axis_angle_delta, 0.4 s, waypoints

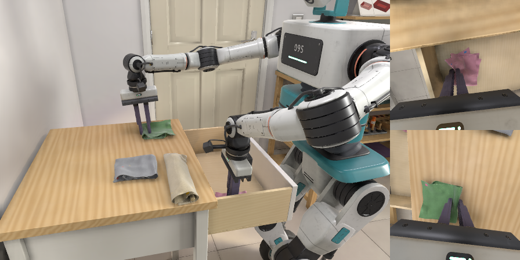R 605 -239 815, -9 0 -100, 100 -1 -8, 19. L 365 98 708, 0 -9 -100, 0 -100 9, 8. Base. Camera 636 778 1270, -20 -89 -41, -98 22 0

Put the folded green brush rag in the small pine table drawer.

right position: -0.2 0.1 -0.1; gripper: 1.3
left position: 0.1 1.0 -2.0; rotation: 1.00 -0.02 0.00 2.3; gripper: 0.7
base: 0.0 0.0 0.0
